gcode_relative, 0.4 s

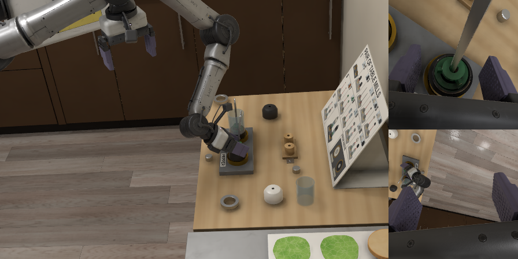R 524 34 1463, 0 0 -100, 0 -100 0, 94. L 300 406 905, 26 75 -61, 96 -15 22, 77. Base. Camera 1762 -337 2127, -76 31 -57, 44 89 -11

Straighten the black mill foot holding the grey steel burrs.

T2 G91 G1 X0.0 Y0.0 Z0.0 A0.0 B0.0 C0.0 S44.8
